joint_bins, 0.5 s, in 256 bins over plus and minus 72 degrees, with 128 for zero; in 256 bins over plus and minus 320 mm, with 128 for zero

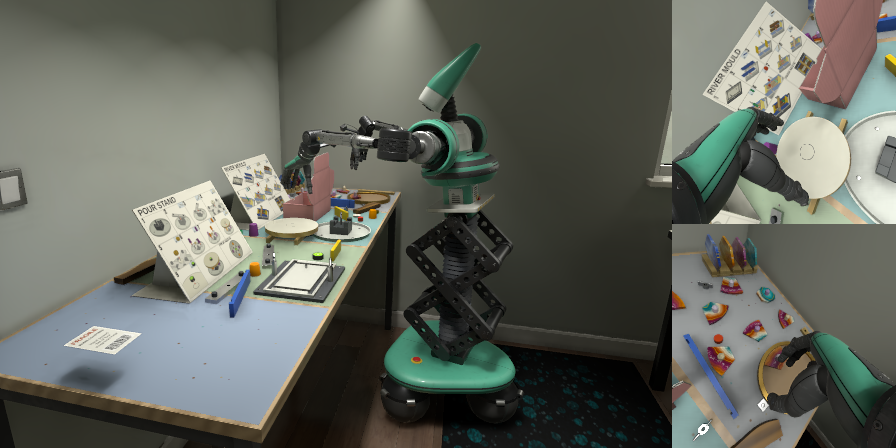R joints 90 38 -74 105 56 -109 112, 539 -133 181, 2 17 -98, 62 -78 -13, 49, tips 15 14 124, 23 77 125, 6 79 125, -10 40 66, -21 39 60. L joints 45 100 -36 112 99 -52 -3, 473 401 185, 0 1 -100, -95 32 0, 96, tips 15 12 123, 21 -106 124, 4 -106 125, -13 -107 122, -28 -104 102. Torso joints 242. Base. Camera -489 1746 546, 49 -82 -29, -86 -52 0

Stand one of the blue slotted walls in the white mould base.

126 97 108 92 131 135 180 128 128 124 128 128 130 128 128 130 128 128 128 129 128 128 128 128 128 127 128 129 128 126 255 128 128 128 128 128 128 128 128 128 128 128 128 128 128 128 128 128 128 128
